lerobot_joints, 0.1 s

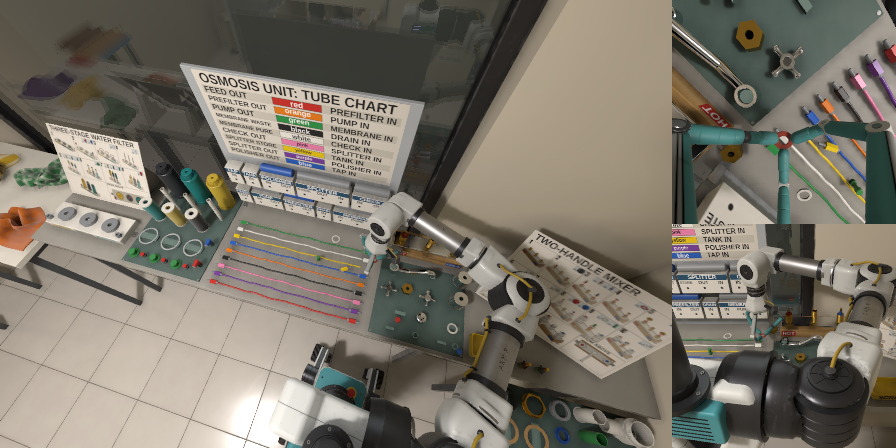R joints 92 21 -89 91 -92 90 135, 508 37 45, 0 0 -100, -42 91 0, 18, tips 0 -15 166, 14 9 166, -13 7 167. Torso joints 308. Base. Camera 101 20 972, 47 19 -86, 36 -93 0
{"j1.pos": 92.2, "j2.pos": 20.7, "j3.pos": -89.5, "j4.pos": 90.5, "j5.pos": -92.0, "j6.pos": 89.7, "j7.pos": 134.8, "grip.pos": 10, "thumb_x.pos": 0.0, "thumb_y.pos": -15.0, "thumb_z.pos": 165.6, "index_x.pos": 13.7, "index_y.pos": 8.6, "index_z.pos": 165.9, "middle_x.pos": -12.9, "middle_y.pos": 6.8, "middle_z.pos": 167.0, "t1.pos": 308.5, "forward.pos": 0.0, "left.pos": 0.0, "turn_left.pos": 0.0}

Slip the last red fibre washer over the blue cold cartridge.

{"j1.pos": 93.5, "j2.pos": 28.6, "j3.pos": -88.5, "j4.pos": 90.7, "j5.pos": -90.7, "j6.pos": 91.4, "j7.pos": 127.1, "grip.pos": 2, "thumb_x.pos": 0.0, "thumb_y.pos": -5.9, "thumb_z.pos": 161.2, "index_x.pos": 1.2, "index_y.pos": 0.5, "index_z.pos": 159.1, "middle_x.pos": 1.1, "middle_y.pos": -0.2, "middle_z.pos": 158.5, "t1.pos": 308.5, "forward.pos": -0.1, "left.pos": 0.2, "turn_left.pos": 0.0}
